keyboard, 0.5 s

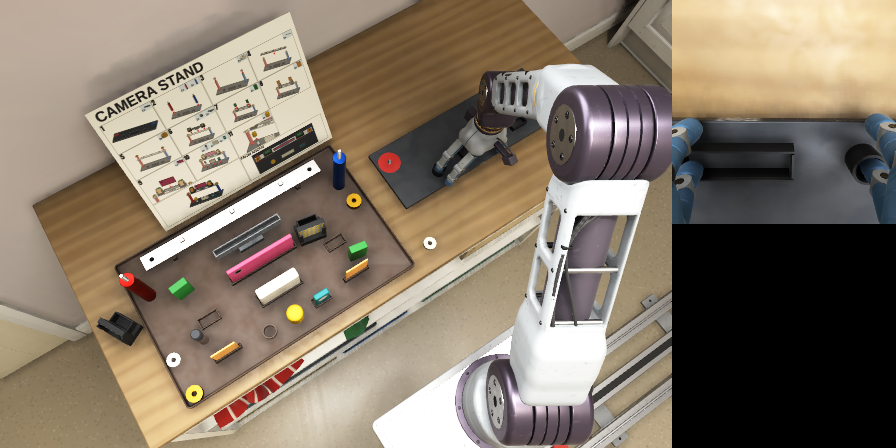R 298 1067 541, -1 100 0, -83 -1 -56, 125, tips 18 -71 147, 18 71 147, -18 71 147, -18 -76 145. Camera 1097, 0 94 34, 100 0 0

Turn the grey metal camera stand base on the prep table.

> d1 r27 x1 middle 0 -4 2 ring 0 6 2
